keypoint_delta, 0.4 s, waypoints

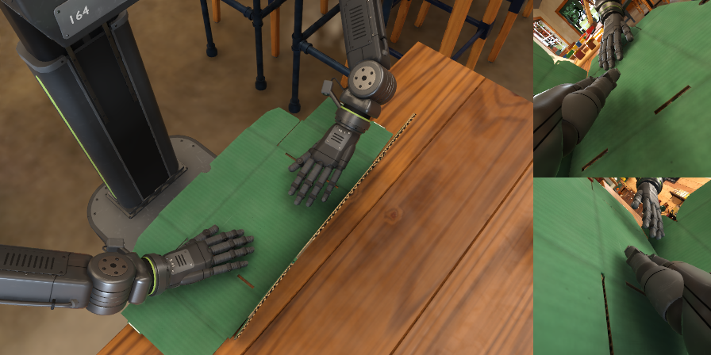R -122 787 289, 28 95 14, 84 -31 44, 25, tips 46 87 62, 23 120 82, 4 129 85, -15 122 82, -34 103 72. L 78 761 452, -15 97 -20, 57 26 78, 25, tips 47 -87 63, 23 -120 82, 4 -129 86, -15 -121 81, -34 -105 70. Base. Camera 1532, -2 86 51, 100 2 0

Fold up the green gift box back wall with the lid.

R503498504503497503475510491i504493507m504480516r500496505l500500500 L494534495502500502497498496t500500500i500500499m500500500 B500500500
